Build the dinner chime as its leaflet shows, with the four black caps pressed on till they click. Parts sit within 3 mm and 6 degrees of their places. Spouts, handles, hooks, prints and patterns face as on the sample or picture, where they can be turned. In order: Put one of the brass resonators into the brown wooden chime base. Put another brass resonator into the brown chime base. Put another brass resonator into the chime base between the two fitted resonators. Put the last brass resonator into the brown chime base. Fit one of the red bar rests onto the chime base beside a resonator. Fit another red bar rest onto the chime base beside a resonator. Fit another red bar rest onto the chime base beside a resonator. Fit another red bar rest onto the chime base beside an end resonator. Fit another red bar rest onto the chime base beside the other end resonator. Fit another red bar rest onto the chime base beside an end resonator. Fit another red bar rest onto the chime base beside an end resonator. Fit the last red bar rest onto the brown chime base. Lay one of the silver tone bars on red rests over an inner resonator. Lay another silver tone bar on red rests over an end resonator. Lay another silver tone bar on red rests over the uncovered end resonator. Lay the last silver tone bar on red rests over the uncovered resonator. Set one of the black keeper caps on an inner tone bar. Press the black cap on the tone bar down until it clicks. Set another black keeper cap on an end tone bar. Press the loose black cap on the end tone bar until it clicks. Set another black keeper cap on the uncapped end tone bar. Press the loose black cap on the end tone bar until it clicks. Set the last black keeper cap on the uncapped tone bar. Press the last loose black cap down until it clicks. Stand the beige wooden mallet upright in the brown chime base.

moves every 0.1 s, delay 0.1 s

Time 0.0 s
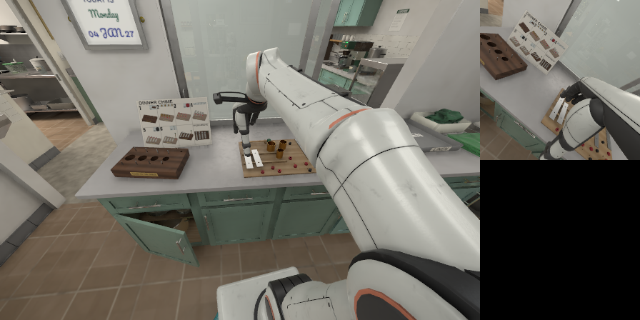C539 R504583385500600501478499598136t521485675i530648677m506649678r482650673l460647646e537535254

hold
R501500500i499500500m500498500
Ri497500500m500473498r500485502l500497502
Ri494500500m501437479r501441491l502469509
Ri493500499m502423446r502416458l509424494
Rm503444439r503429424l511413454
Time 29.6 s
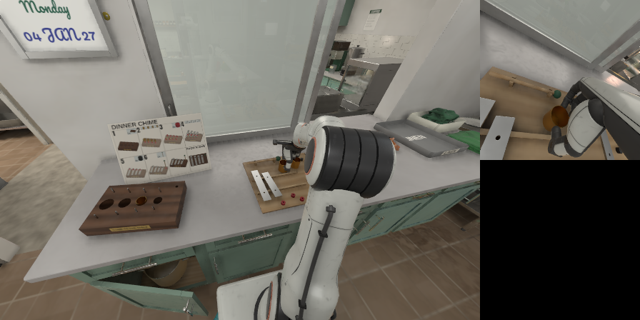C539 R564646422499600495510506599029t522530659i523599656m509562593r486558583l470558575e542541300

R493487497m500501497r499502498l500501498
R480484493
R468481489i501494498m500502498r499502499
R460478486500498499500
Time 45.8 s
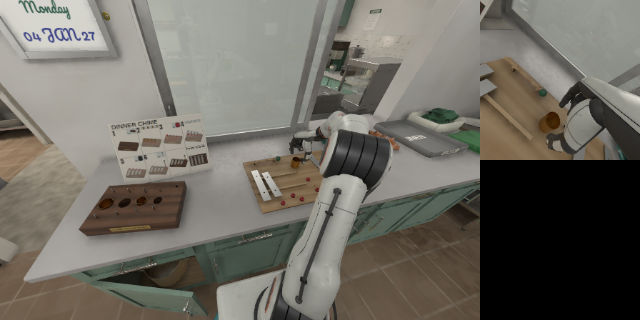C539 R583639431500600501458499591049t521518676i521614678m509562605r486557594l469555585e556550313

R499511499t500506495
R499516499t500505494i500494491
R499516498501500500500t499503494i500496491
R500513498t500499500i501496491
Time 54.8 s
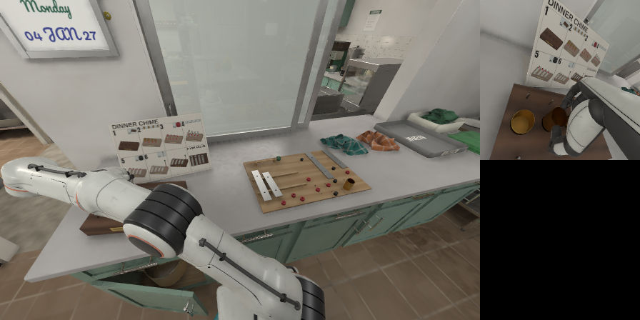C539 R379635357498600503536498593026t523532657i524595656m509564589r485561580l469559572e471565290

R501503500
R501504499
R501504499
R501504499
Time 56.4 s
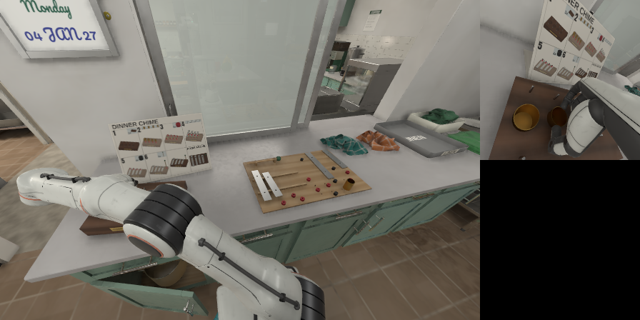C539 R379644357498600503536498593026t523532657i524595656m509564589r485561580l469559572e470566290

R502504500
R501504500
R501498499
hold
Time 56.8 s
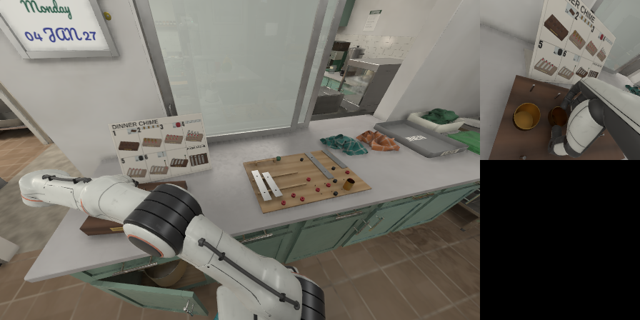C539 R379645357498600503536498593026t522532657i524595656m509564589r485561580l469559572e470566290

hold
Rt502506499i501494498
hold
hold
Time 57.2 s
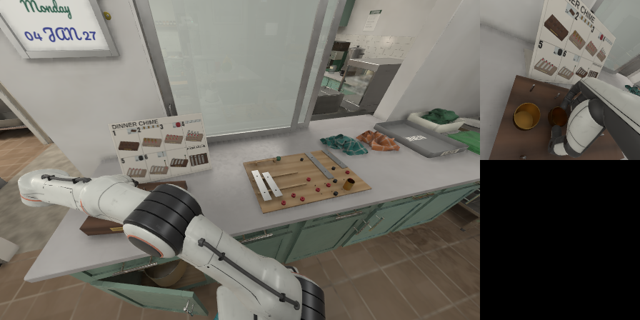C539 R379645357498600503536498593026t523532657i524594656m509564589r485561580l469559572e470566290

Rt500504499i500496499
R502498500t500501500i500499500
R502496500t499499501i500501500l500500501
R501494500t498498503i500502499l500500501
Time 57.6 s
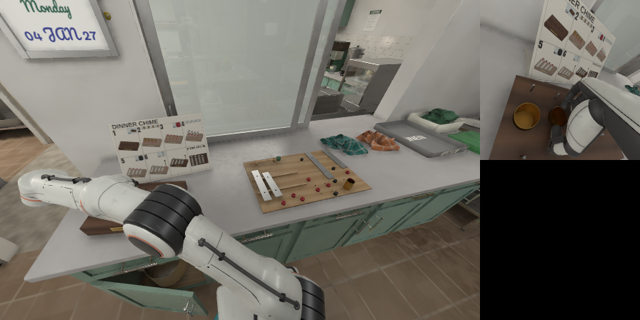C539 R379645357498600503536498593027t523531658i524595657m509564589r485561580l469559572e470566290

R501493500t500498504i500502499l501500500
R501493499t499498506i500503500l501500499
R501491499t497496510i497510512m500499507r500498505l500499502
R502487499t498488513i498508513m500497510r500499506l501497508
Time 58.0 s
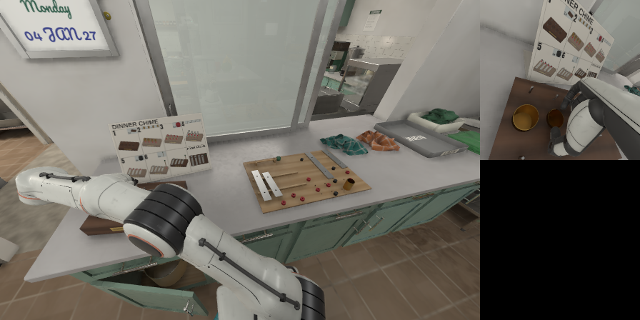C539 R379642357498600503537498593032t522528663i524598656m509564589r485561580l469559572e470565290

R505477500t500496507m500498512r501496507l501498506
R510468501t498499499i499504504m500500508r501498508l502497505
R524467502t497502496m500501506r500499507l501498504
R539472504t499502496
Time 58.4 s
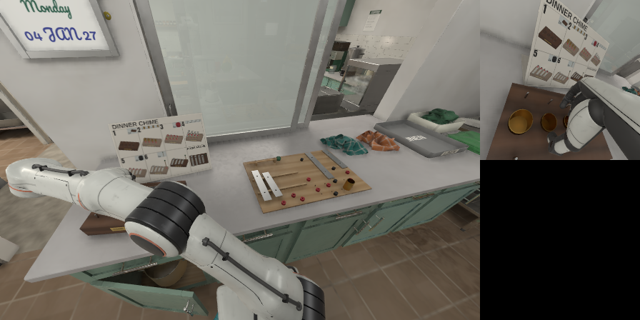C539 R382632358498600503536498593041t520523671i521607670m509562602r486557590l470555580e476560289

R549481505500501500500t502501498r500500503l501500503
R552490505500501499500m500500501l501501502
R555496506r500500501
R555499506500501499500l500501501
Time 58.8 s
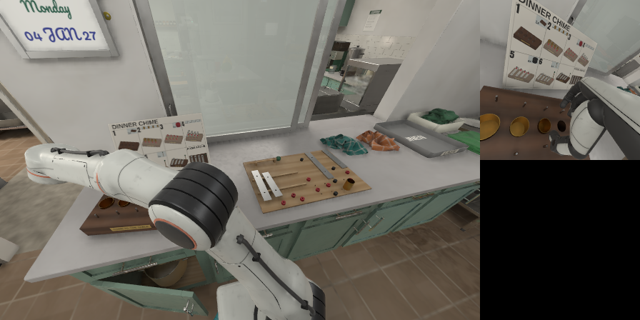C539 R403625360498600503537498593040t521524668i521609670m509562605r486557594l470555584e494546286

R554500505
R553499505
R554499506
R555499506500501499500
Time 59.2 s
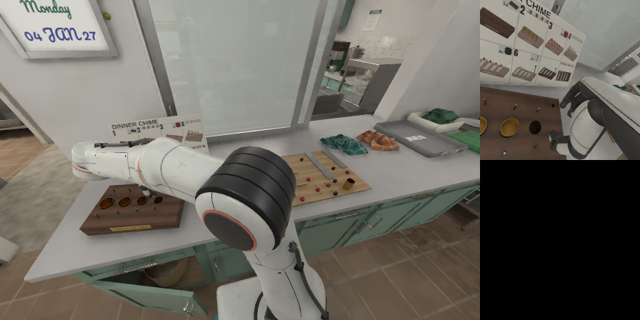C539 R427625363498600503537498593040t521524668i521609670m509562605r486557594l470556584e512538281

R553499506
R553499506500501498500
R555499506
R555498506
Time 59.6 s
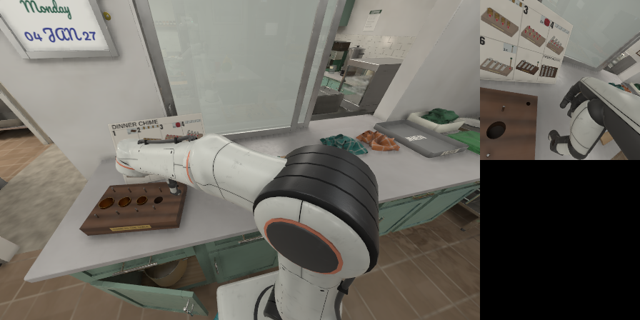C539 R450625366499600503538498592040t521524668i521609670m509562605r486557594l470556584e527535274

R554498506501501499500
R553499506
R554499506500501499500
R553499506
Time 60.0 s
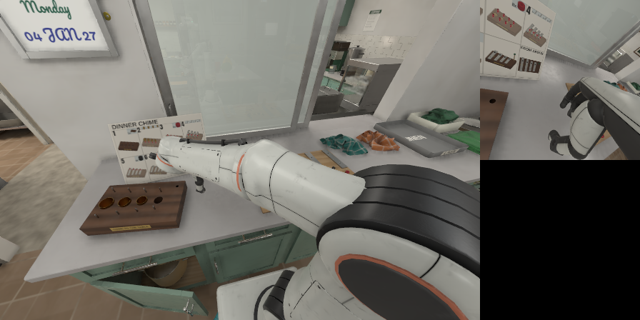C539 R474625369499600503539498592040t521524668i521609670m509562605r486557594l470556584e539534264

R554499506
R554499506501501499500
R555499507
R554499507
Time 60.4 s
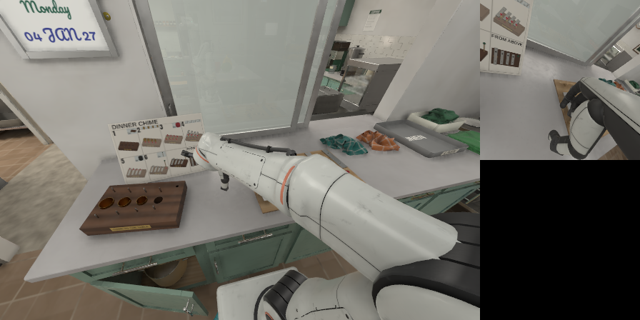C539 R497625372498600503539498592040t521524668i521609670m509562605r486557594l470556584e544536252

R554499507
R554498506501502498500
R554498506
R554499507
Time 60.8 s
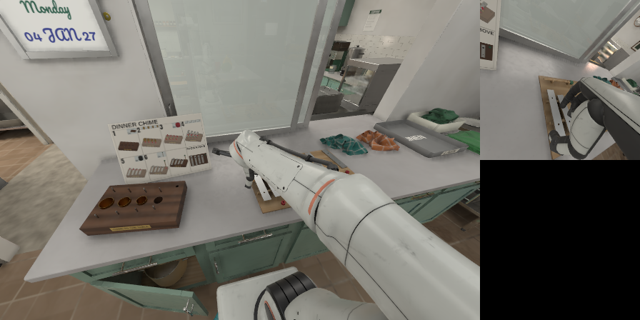C539 R521625375499600503540497592040t521524668i521609670m509562605r486557594l470556584e540538244

R553499507
R554499507
R555499507501501499500
R555499508
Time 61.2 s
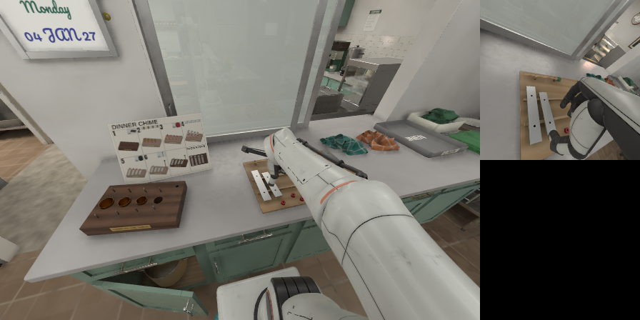C539 R544625377499600503540498591040t521524668i521609670m509562605r486557594l470556584e532538244

R554499507
R554499507500502498500
R554499507
R554500507
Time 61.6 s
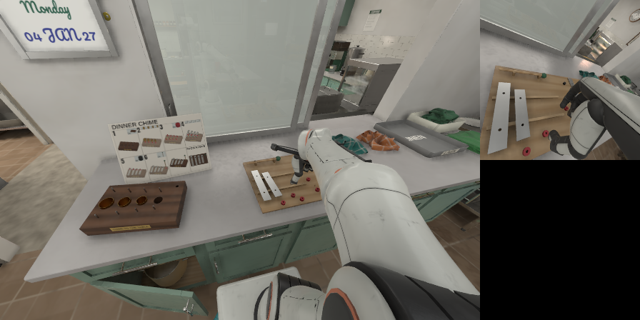C539 R568625380500600503542498591040t521524668i521609670m509562605r486557594l470556584e528536253

R554500507
R555499507501501499500
R555500507
R554500507501501498500
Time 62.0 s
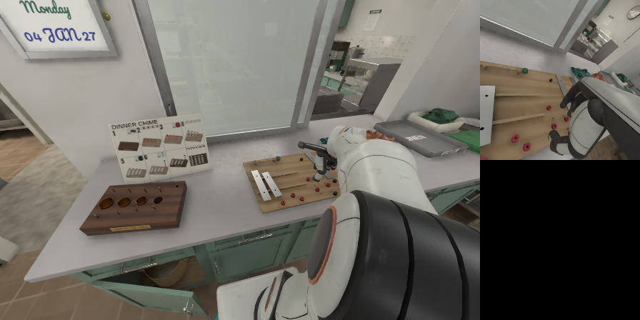C539 R592625383500600503542497591040t521524668i521609670m509562605r486557594l470556584e532534266

R553500507
R553500507
R554502507
R553506507501501499500
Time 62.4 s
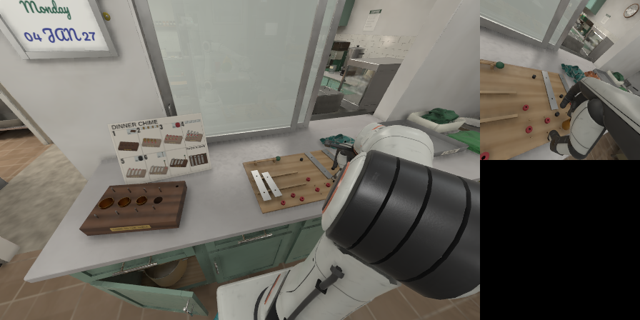C539 R615625386501600503543497590040t521524668i521609670m509562605r486557594l470556584e542535279

R550512506
R545519505
R530523504
R516524503
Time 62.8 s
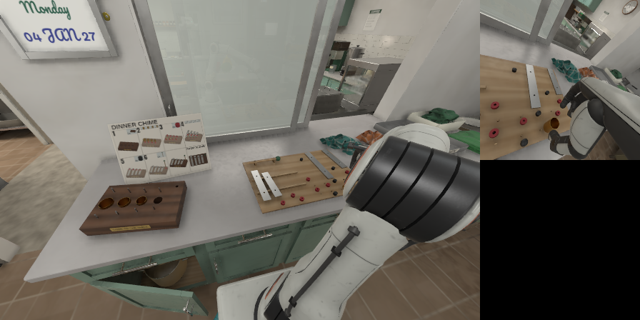C539 R636632388500600503543497590040t521524668i521609670m509562605r486557594l470556584e555539288

R505518502
R500509501
R499503500
hold
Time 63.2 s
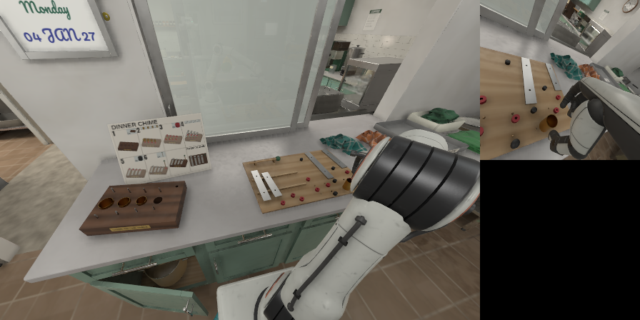C539 R639638389501600504543496590040t521524668i521609670m509562605r486557594l470556584e557540290

hold
hold
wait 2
R498499500
R497499500
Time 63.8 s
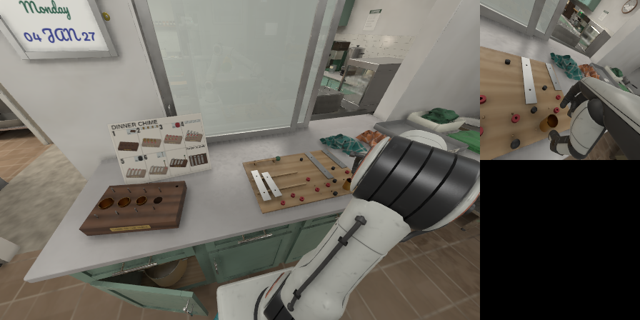C539 R639639389501600504543496590040t521524668i521609670m509562605r486557594l470556584e557540290

R497499499
hold
hold
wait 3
R499505499t501505492i501495491
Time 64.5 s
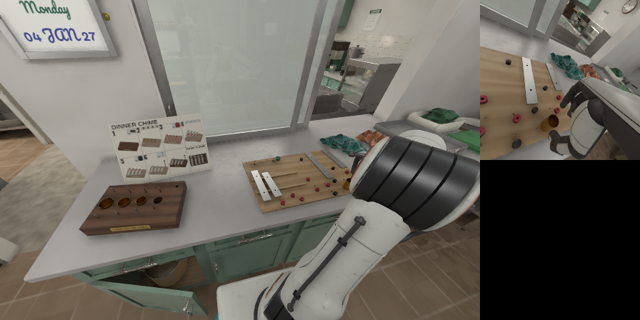C539 R638639389501600504543496590040t521524668i521609670m509562605r486557594l470556584e557540290

R499512499499500500500t501506491
R499516499t501505491i501495491
R499517499t502504493i502496494
R499514499t501504495i501495495
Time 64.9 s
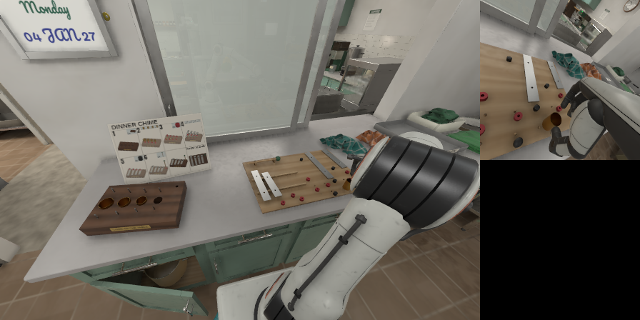C539 R638644389501600503543497590031t522530659i522603660m509562605r486557594l470556584e558541292

R499509499t501503497i501496497
Rt500502499i500497499
Rt501502500i501495500
hold
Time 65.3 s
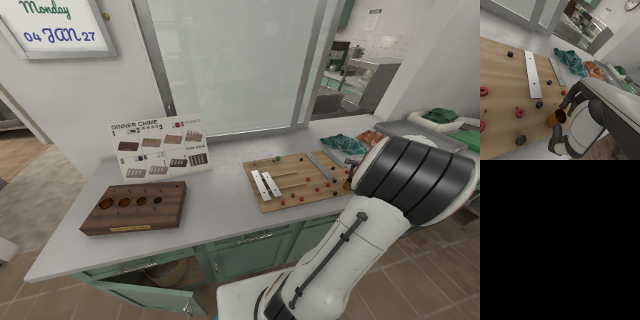C539 R638648389501600503543497590025t523534655i524598656m509562605r486557594l470556584e559541292

Rt501504500i501495500
Rt500505500i500495500
Rt500505500i500495500
Rt500499500i500499500
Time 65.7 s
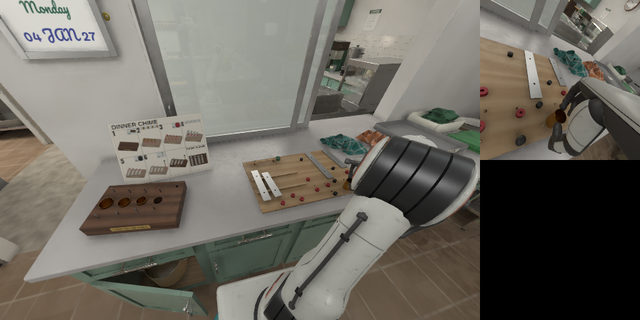C539 R638648389501600503543497590018t524538655i524592656m509562605r486557594l470556584e559541292

Rt500500499i500499499r500500499
Rt500503498i500496498m500500496r500500496l500500497
Rt501506498i501495498l501501496
Rm500500495r500500496
Rt501507498i501494498m500500495r500500496l501501496
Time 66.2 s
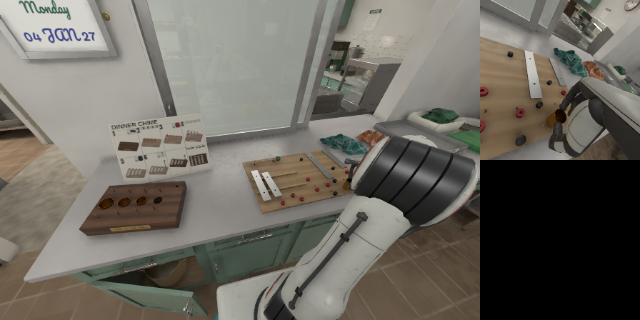C539 R638648389501600503543497590017t524538654i525591656m509562602r486557590l470556581e559541292

Rr500500496
Rt500506499m500500496r500501496l500501497
Rm500500496r500501496l500501497
R499496500
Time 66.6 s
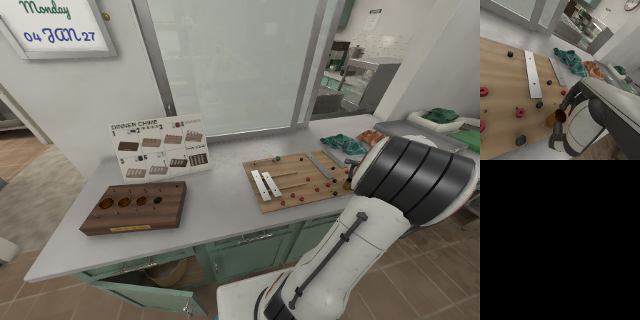C539 R638648389501600503543497590016t524539654i525590656m509562596r486558586l470557577e559541292

R499493500m500500496r500501496l500501497
R499489499m500500496r500501496l500501497
R492486498
R479483497m500501497r499502498l500501498
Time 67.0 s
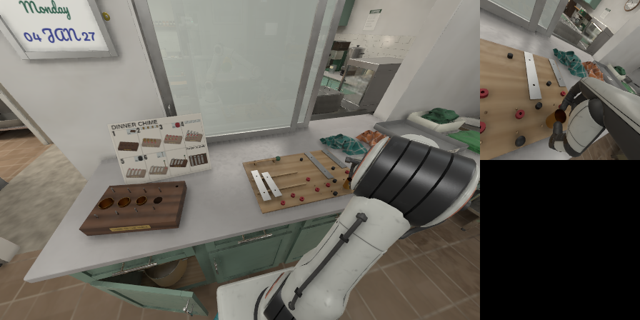C539 R638645389501600503543497590016t524539655i525590656m509562591r486559581l469559573e557540290

R466482496
R456480495500501500500
R452479494
R451479494
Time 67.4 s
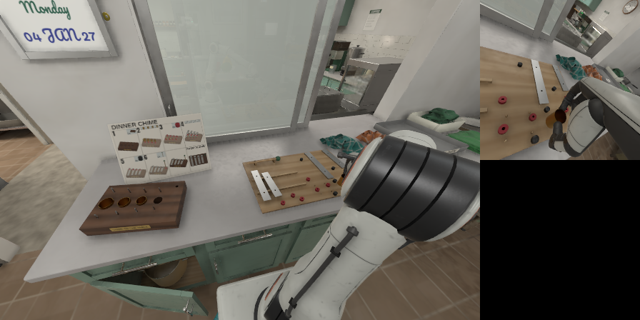C539 R623637387502600504544496589017t524539655i525590656m509563589r486560580l469560572e545536281

R451480494
R451481494499500501500
R451482494
R450483494499501501500
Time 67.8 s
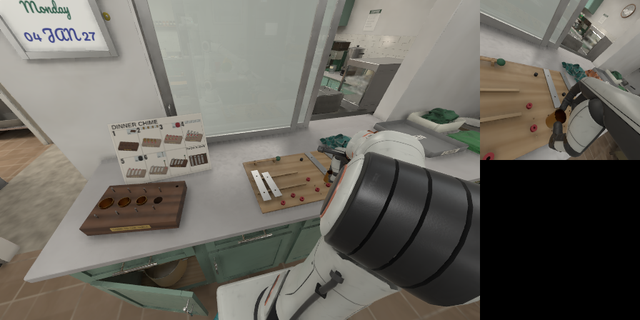C539 R601629385502600504545495589017t524539655i525590656m509563589r486560580l469560572e533534268

R449486493
R448488493
R448490494499500501500
R449492494
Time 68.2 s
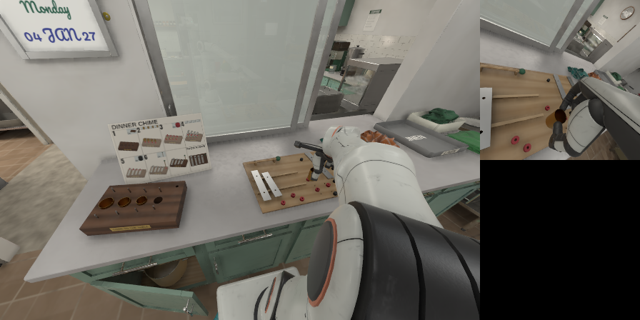C539 R579623382503600504546495589017t524539655i525590656m509563589r486560580l469560572e528536254

R448494494499500501500
R448497494
R447498494499500502500
R447499494499501502500
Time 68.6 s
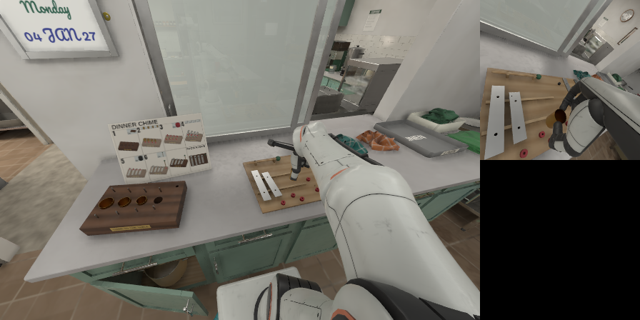C539 R557621379503600504547495588017t524539655i525590656m509563589r486560580l469560572e531538244

R447500494
R447501494499500501500
R448500494
R448500494499500501500
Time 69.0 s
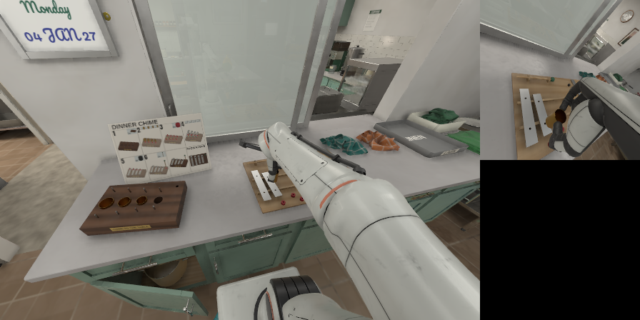C539 R534621376503600504548495587017t524539655i525590656m509563589r486560580l469560572e539538243

R447500494
R447500494
R447501494498500501500
R448500494
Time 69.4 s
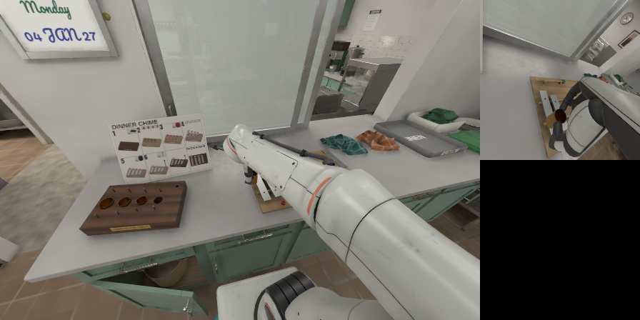C539 R511620373503600504549495587017t524539655i525590656m509563589r486560580l469560572e544537251

R448501494499501501500
R448501494
R447501494
R448502494
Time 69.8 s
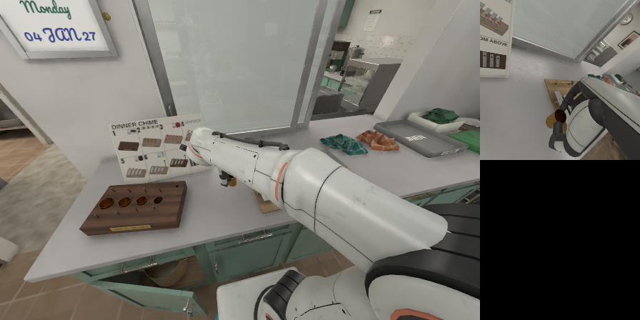C539 R488621370503600504550495586017t524539655i525590656m509563589r486560580l469560572e539535263

R448503494499500502500
R447504494
R448504493499500501500
R449505493
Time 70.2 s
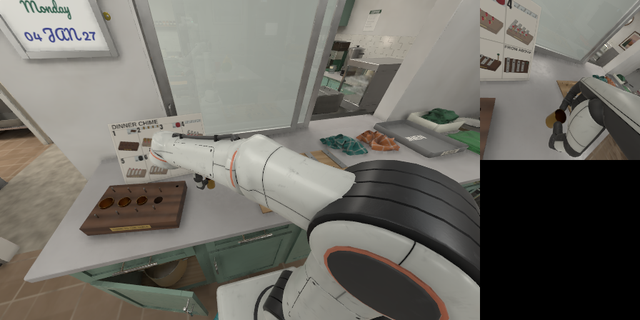C539 R466622367502600504551496586017t524539655i525590656m509563589r486560580l469560572e528534273

R448506494499501501500
R450507494
R450507494
R450508494500500501500
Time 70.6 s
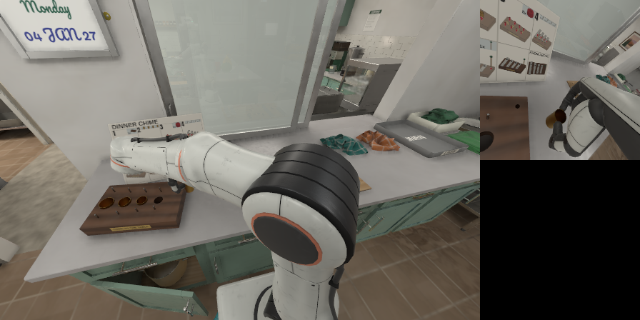C539 R443625364503600503552496585017t524539655i525590656m509563589r486560580l469560572e512538281

R451509494
R452510494
R456511494
R465513495
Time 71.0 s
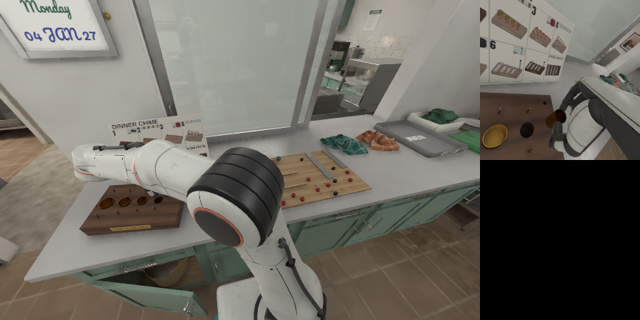C539 R421629362503600503552496585017t524539655i525590656m509563589r486560580l469560572e496545286

R477511497
R490508499
R498505500
hold
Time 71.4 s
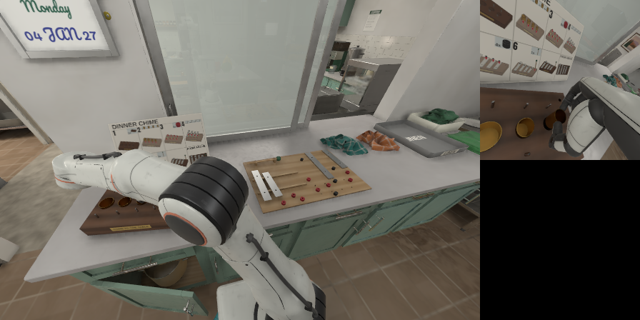C539 R413634361503600503552496585017t524539655i525590656m509563589r486560580l469560572e490548288

hold
R502499499500500501500
hold
hold
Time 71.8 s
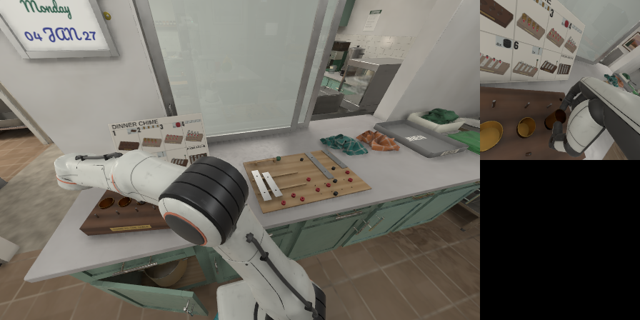C539 R412634361502600503552497585017t524539655i525590656m509563589r486560580l469560572e491548288

hold
hold
R502498500
R503498500
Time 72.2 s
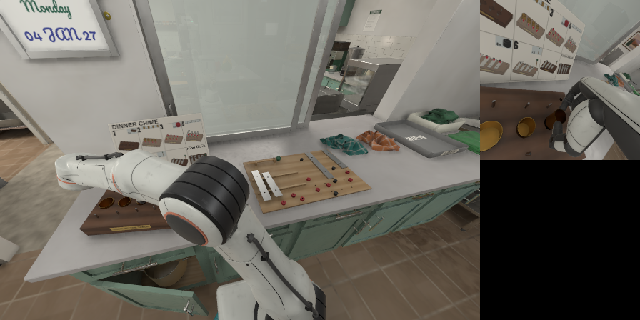C539 R413634361501600503552497585017t524539655i525590656m509563589r486560580l469560572e491548288

hold
hold
R501499499
hold
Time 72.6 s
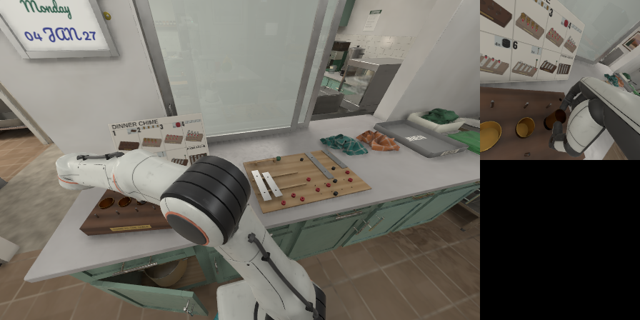C539 R413634361501600503552497585017t524539655i525590656m509563589r486560580l469560572e491548287

hold
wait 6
R500500499500500501500
R499501499500500502500
R500501499
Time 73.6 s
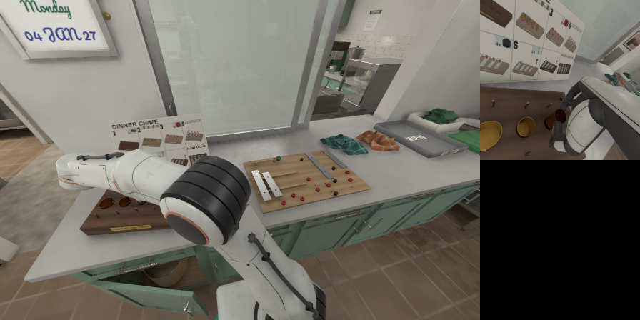C539 R412635361500600503552497585017t524539655i525590656m509563589r486560580l469560572e491548287

R502501500
R503502500
R503503500
R502504500
